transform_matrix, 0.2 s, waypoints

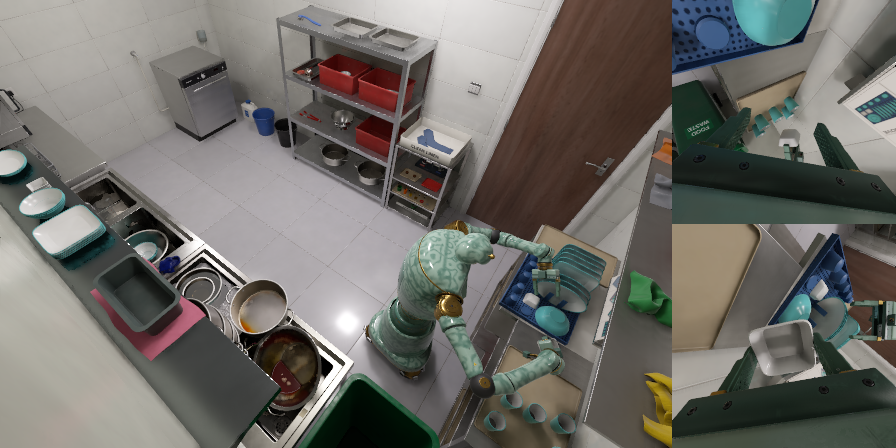R 561 -225 1028, 35 64 -68, -50 74 44, 75. L 585 73 1018, 25 -80 -55, 69 -25 68, 88. Base. Camera -202 -1011 2499, -19 62 -76, 95 30 1
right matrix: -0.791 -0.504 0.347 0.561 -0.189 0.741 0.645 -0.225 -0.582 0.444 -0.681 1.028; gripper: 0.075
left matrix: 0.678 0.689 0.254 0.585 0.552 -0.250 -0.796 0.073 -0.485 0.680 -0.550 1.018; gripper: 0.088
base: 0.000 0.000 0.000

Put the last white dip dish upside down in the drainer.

right matrix: -0.736 -0.570 0.364 0.565 -0.152 0.664 0.732 -0.169 -0.659 0.483 -0.576 1.044; gripper: 0.065
left matrix: 0.721 0.659 0.214 0.581 0.401 -0.144 -0.905 0.065 -0.565 0.738 -0.368 1.035
